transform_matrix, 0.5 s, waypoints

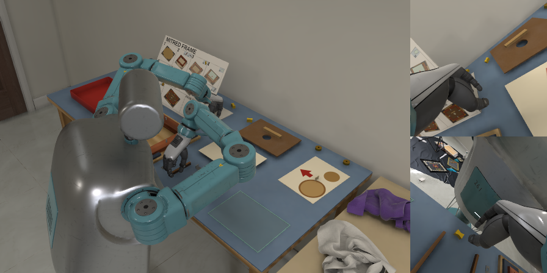R 308 72 75, -1 0 -100, -96 -30 0, 12, tips 15 27 124, 16 66 126, 6 44 75. L 564 319 83, 0 0 -100, -87 -50 0, 12, tips 15 -27 124, 16 -66 126, 6 -43 74. Base. Camera -13 -928 973, 32 75 -58, 92 -39 0
right matrix: 0.296 -0.955 -0.006 0.308 -0.955 -0.296 0.002 0.072 -0.003 0.005 -1.000 0.075; gripper: 0.012; thumb: 0.015 0.027 0.124; index: 0.016 0.066 0.126; middle: 0.006 0.044 0.075
left matrix: 0.502 -0.865 0.000 0.564 -0.865 -0.502 0.002 0.319 -0.001 -0.001 -1.000 0.083; gripper: 0.012; thumb: 0.015 -0.027 0.124; index: 0.016 -0.066 0.126; middle: 0.006 -0.043 0.074
base: 0.000 0.000 0.000

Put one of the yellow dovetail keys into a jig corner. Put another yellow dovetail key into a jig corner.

right matrix: 0.297 -0.955 -0.005 0.307 -0.955 -0.297 0.001 0.072 -0.002 0.004 -1.000 0.075; gripper: 0.013; thumb: 0.015 0.027 0.125; index: 0.015 0.066 0.126
left matrix: 0.501 -0.865 0.003 0.563 -0.865 -0.501 0.000 0.319 0.001 -0.003 -1.000 0.083; thumb: 0.015 -0.027 0.125; index: 0.015 -0.067 0.126
base: 0.006 0.001 -0.033
